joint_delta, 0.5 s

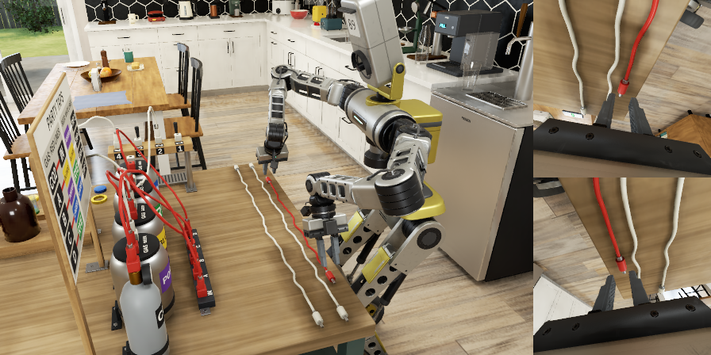R joints 103 46 -124 124 -105 89 -17, 352 -266 816, 5 -43 -90, 99 11 0, 25. L joints 98 63 -121 135 -109 96 -9, 286 314 815, -5 43 -90, -99 -13 0, 25. Torso joints 339. Base. Camera 591 1204 1535, -14 -88 -45, -99 16 -2

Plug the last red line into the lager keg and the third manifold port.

R489503499492492492495500 L490498496493489491501500 B500500500
